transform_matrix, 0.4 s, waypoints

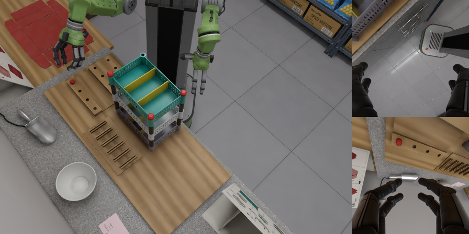R 476 -362 206, 58 -21 -78, 35 94 0, 33, tips 18 -25 147, 18 25 147, -18 24 146, -18 -24 146. L 388 166 131, 1 -7 -100, -99 -15 0, 126, tips 18 91 135, 18 -91 135, -18 -92 135, -18 91 135. Base. Camera 1185 105 1184, -48 0 -88, -12 99 6
right matrix: -0.734 0.348 0.583 0.476 0.275 0.937 -0.213 -0.362 -0.621 0.004 -0.784 0.206; gripper: 0.033; thumb: 0.018 -0.025 0.147; index: 0.018 0.025 0.147; middle: -0.018 0.024 0.146; ring: -0.018 -0.024 0.146
left matrix: 0.146 -0.989 0.008 0.388 -0.987 -0.146 -0.071 0.166 0.071 0.002 -0.997 0.131; gripper: 0.126; thumb: 0.018 0.091 0.135; index: 0.018 -0.091 0.135; middle: -0.018 -0.092 0.135; ring: -0.018 0.091 0.135
base: 0.000 0.000 0.000

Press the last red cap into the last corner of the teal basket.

right matrix: -0.676 0.488 0.552 0.459 0.379 0.873 -0.306 -0.394 -0.632 0.002 -0.775 0.118; gripper: 0.034; middle: -0.018 0.023 0.146; ring: -0.018 -0.023 0.146
left matrix: 0.146 -0.989 0.008 0.388 -0.987 -0.146 -0.070 0.167 0.070 0.002 -0.998 0.131; middle: -0.018 -0.091 0.135
